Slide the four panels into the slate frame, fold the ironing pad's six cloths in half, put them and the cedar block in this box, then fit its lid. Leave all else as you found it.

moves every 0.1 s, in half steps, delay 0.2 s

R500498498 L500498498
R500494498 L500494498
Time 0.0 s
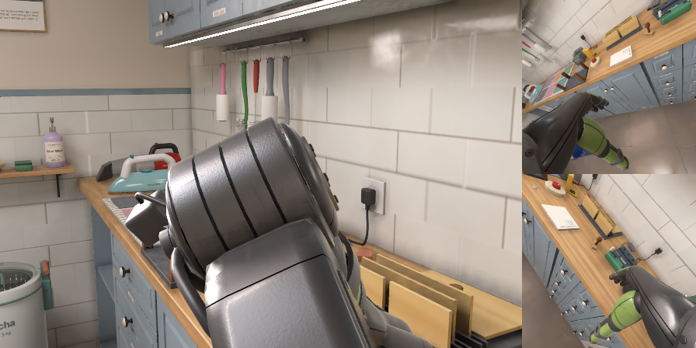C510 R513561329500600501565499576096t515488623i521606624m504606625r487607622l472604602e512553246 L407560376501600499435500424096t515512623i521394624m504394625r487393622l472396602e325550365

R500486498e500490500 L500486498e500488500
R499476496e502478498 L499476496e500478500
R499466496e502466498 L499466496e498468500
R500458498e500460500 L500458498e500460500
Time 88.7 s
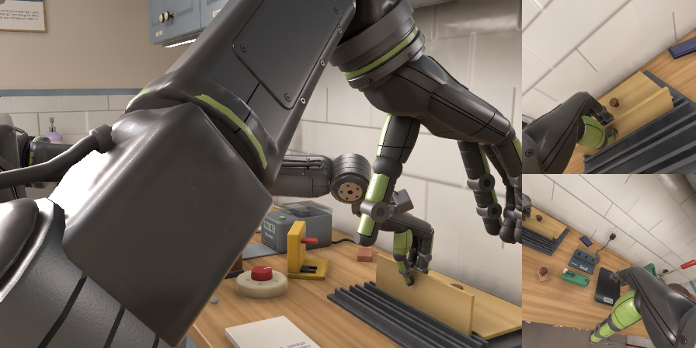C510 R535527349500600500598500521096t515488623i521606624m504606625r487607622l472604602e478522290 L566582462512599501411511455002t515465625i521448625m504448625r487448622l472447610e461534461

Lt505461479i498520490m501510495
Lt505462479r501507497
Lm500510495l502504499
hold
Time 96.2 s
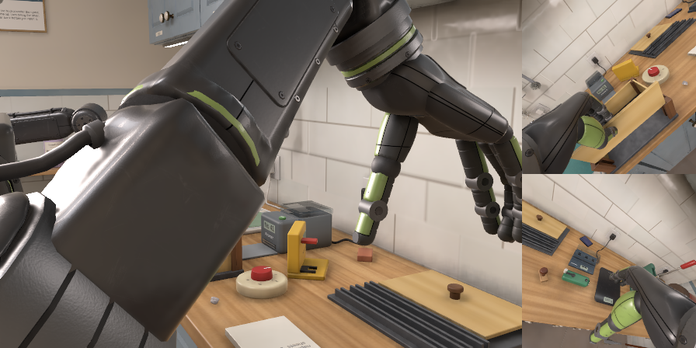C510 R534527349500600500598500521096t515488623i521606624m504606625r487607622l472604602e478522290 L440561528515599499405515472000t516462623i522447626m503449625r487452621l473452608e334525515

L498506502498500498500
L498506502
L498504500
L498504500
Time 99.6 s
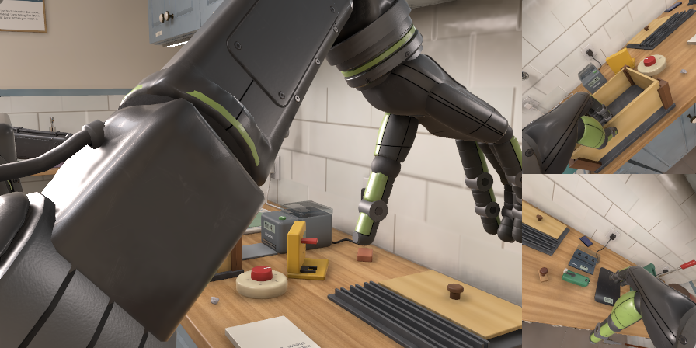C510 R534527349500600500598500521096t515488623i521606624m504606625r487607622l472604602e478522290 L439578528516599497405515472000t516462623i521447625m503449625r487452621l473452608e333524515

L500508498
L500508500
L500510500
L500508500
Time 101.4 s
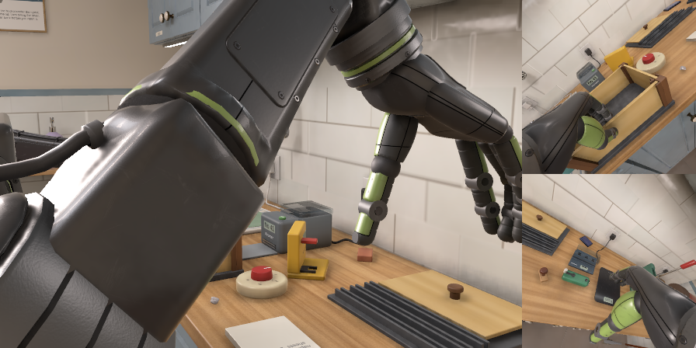C510 R534527349500600500598500521096t515488623i521606624m504606625r487607622l472604602e478522290 L440581528517599497405515472006t516466624i521444626m503446625r487449621l473449608e334524515

Lt499505500r501491500l500488500
Li500498500r500494500l500493500
hold
Ll500498500
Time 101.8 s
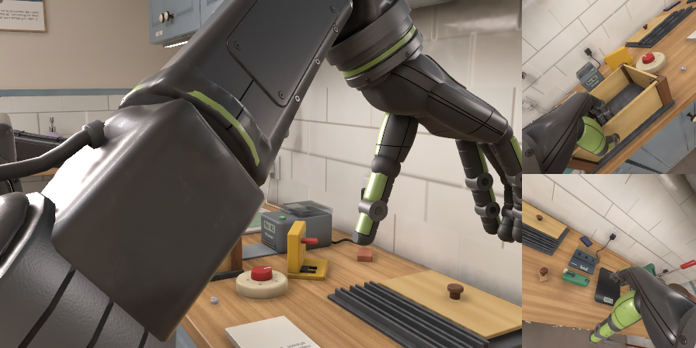C510 R534527349500600500598500521096t515488623i521606624m504606625r487607622l472604602e478522290 L440581528517599497405515473028t515475624i521432626m503433625r488436621l472433609e334524515

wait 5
L500500500
hold
hold
L498492500
L498484498
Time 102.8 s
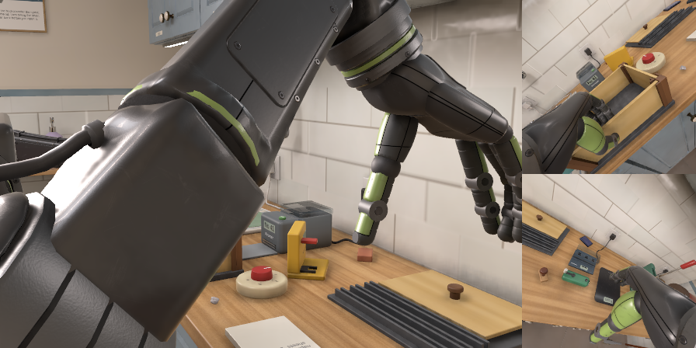C510 R534527349500600500598500521096t515488623i521606624m504606625r487607622l472604602e478522290 L440581528517599497405516473027t515474624i521432626m503432625r487432622l472430609e334524515

L498470498
L500456500t500501501i500499500m501499501r500498500l500498500
L506444501501496504500
L516440501501494506500t500505500i500495500m500495500r500495500l500495500
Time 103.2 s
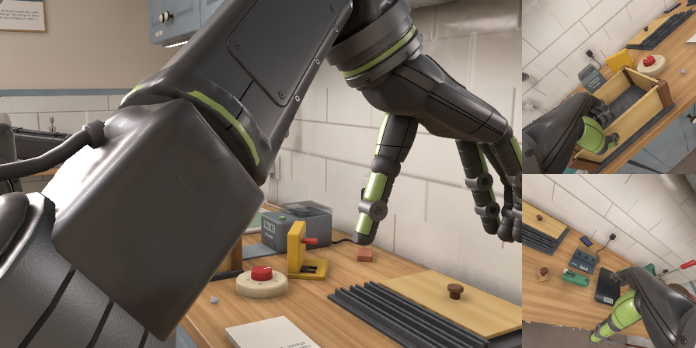C510 R534527349500600500598500521096t515488623i521606624m504606625r487607622l472604602e478522290 L439575528517599497405516473027t515474624i521432626m504432625r487432622l472430609e333524514

L533442501501490508500
L547448503502486510500m500496500r500497500l500496500
L557460503502486510500t500503500i500498500m500497500r500498500l500497500
L563472500502488510500r500498500
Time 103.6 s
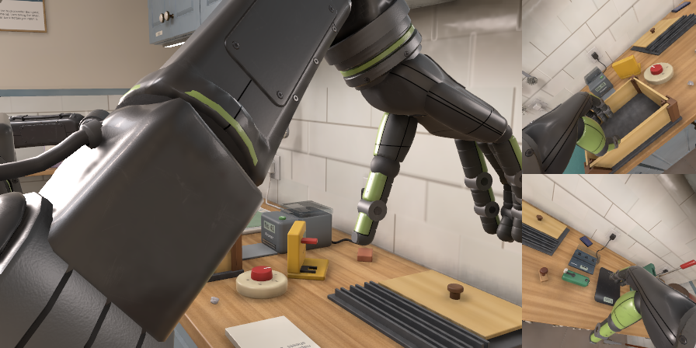C510 R534527349500600500598500521096t515488623i521606624m504606625r487607622l472604602e478522290 L446563528511599499407510466037t515479624i521427626m504427625r487427622l472425609e341525520

L566482498501490508500m500499500
L566486496503492504500
L560490495503494504500
L550492496503494504500
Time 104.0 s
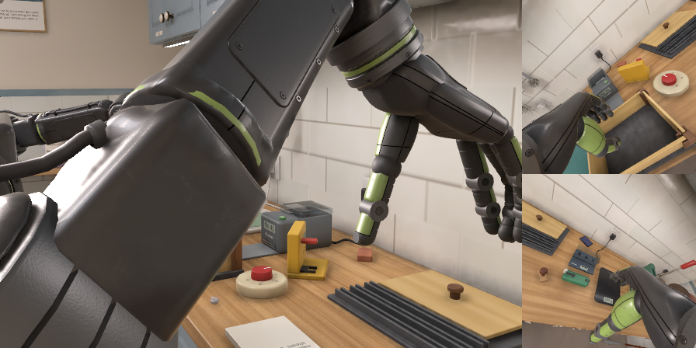C510 R535527349500600500598500521096t515488623i521606624m504606625r487607622l472604602e478522290 L460558528505600500409505459040t514481624i521426626m504425625r487425622l473423609e360527529

L536494496
Re500500500 L522494499500498500500e527494504
L508496499500498500500
hold
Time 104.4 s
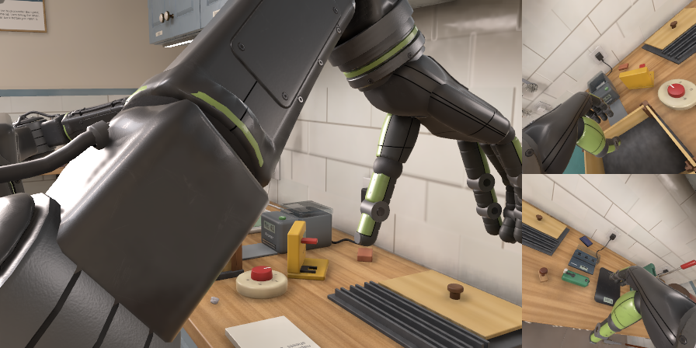C510 R535527349500600500598500521096t515488623i521606624m504606625r487607622l472604602e478522290 L469557527503600501410503456040t514481624i521426626m504425625r487425622l473423609e371527531

hold
hold
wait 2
B500502500
B500507500
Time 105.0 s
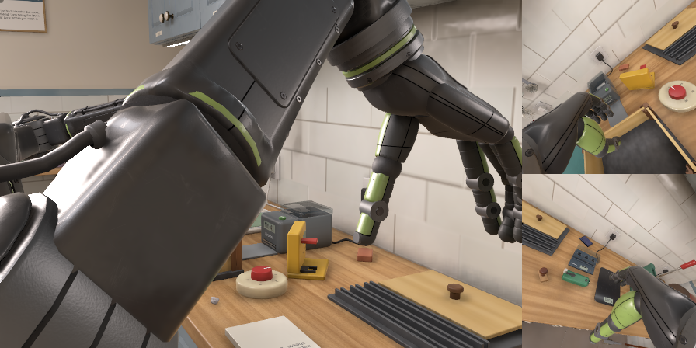C510 R535527349500600500598500521096t515488623i521606624m504606625r487607622l472604602e478522290 L469557527503600501411503455040t514481624i521426626m504425625r487425622l473423609e372527531

B500514500
B501522500
B501530499
B501537499
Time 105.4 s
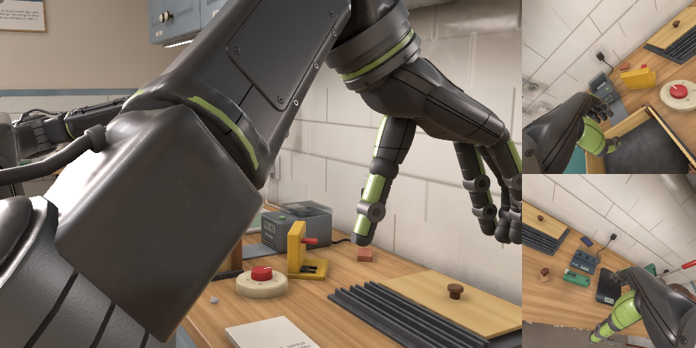C510 R532528353500600500598500521096t515488623i521606624m504606625r487607622l472604602e476522295 L467557532503600502411504455040t515481624i521426626m504425625r487425622l473423609e369527536

L497500505 B501542499
B501548499
B501552499
B502556499
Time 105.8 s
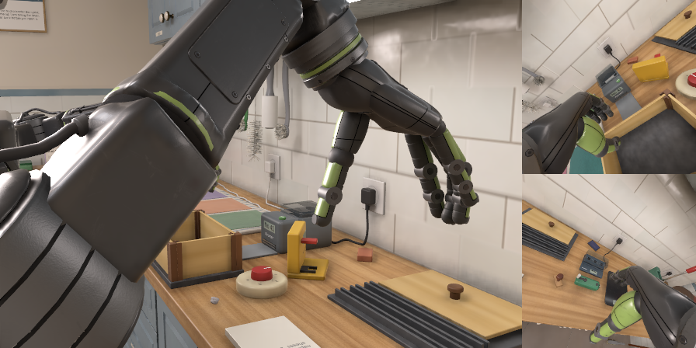C510 R525527368500600500598500521096t515488623i521606624m504606625r487607622l472604602e468522311 L460557546503600501410503456040t514481624i521426626m504425625r487425622l473423609e362527553

B502561499
B502563499
B502565499
B502566499
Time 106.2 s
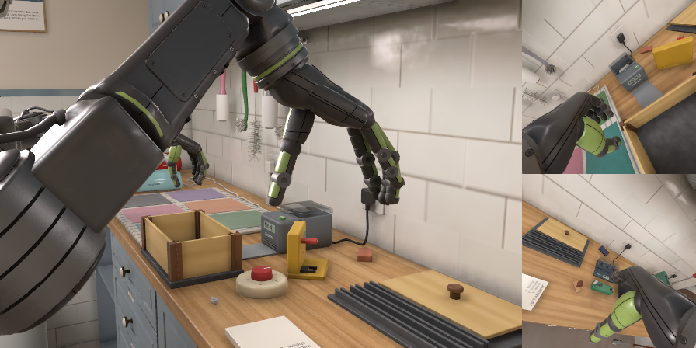C510 R515527390500600500598500520096t515488623i521606624m504606625r487607622l472604602e456522335 L450557569503600502410503456040t514481624i521426626m504425625r487425622l473423609e351527576

B501565499
B501563499
B502562499
B502560499
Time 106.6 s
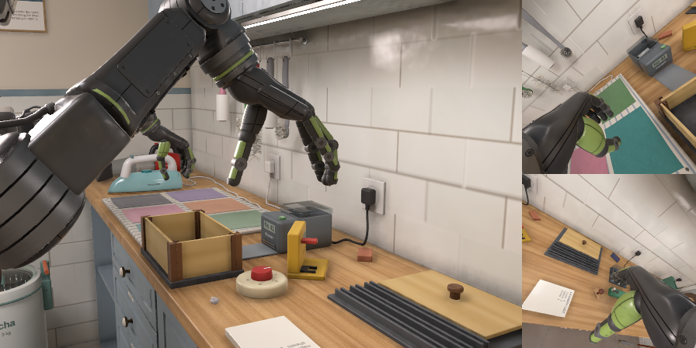C510 R501527419500600500598500520096t515488623i521606624m504606625r487607622l472604602e443522360 L437557598503600501410503456040t514481624i521426626m504425625r487425622l473423609e340527602

B501556499
B501552499
B501546499
B501540499
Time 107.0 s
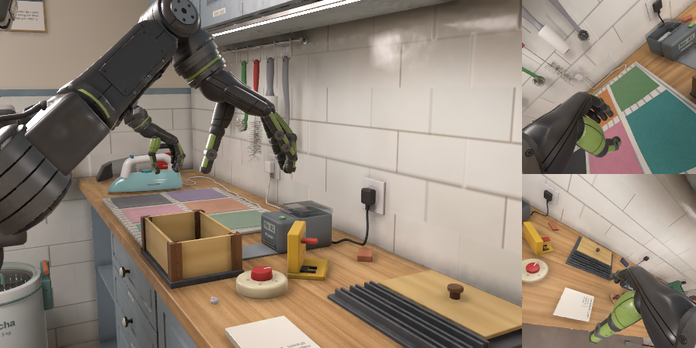C510 R491527439500600500598500520096t515488623i521606624m504606625r487607622l472604602e433522382 L428557618503600501410503456040t514481624i521426626m504425625r487425622l473423609e330527625

B501534499
B501527499
B501519500
B501512500
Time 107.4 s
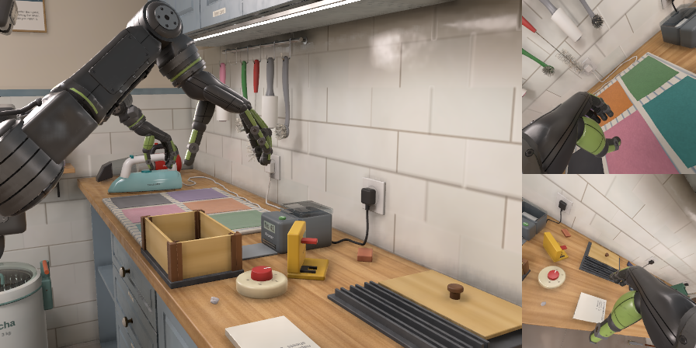C510 R483527455500600500598500519096t515488623i521606624m504606625r487607622l472604602e426522396 L421557634503600501410503457040t514481624i521426626m504425625r487425622l473423609e324527639

B500505500
hold
hold
hold
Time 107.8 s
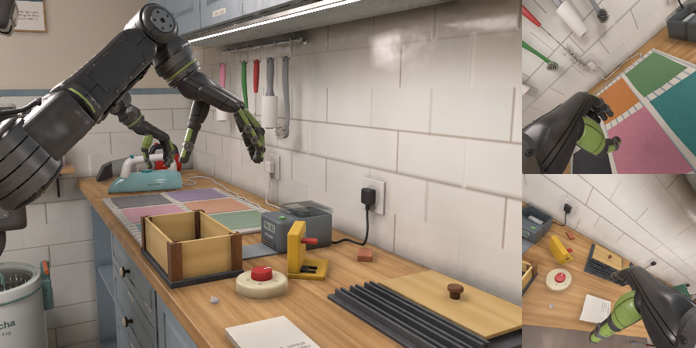C510 R482527458500600500598500519096t515488623i521606624m504606625r487607622l472604602e425522399 L420557637503600501410503457040t514481624i521426626m504425625r487425622l473423609e322527642

hold
hold
L498504502
L503512504
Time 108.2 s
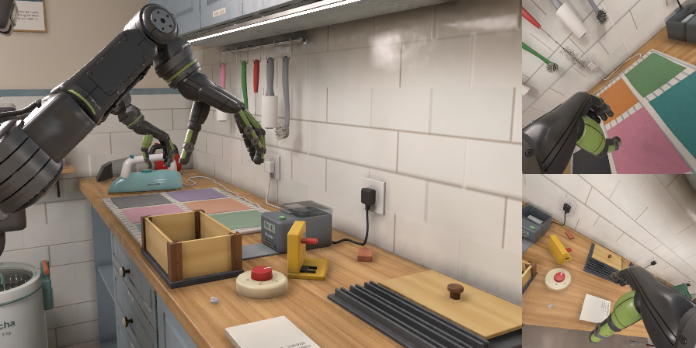C510 R482527457500600500598500519096t515488623i521606624m504606625r487607622l472604602e425522399 L420557637503600501410503457040t514481624i521426626m504425625r487425622l473423609e322527642

L507522505
L509532509
L512540512
L514546514500498498500
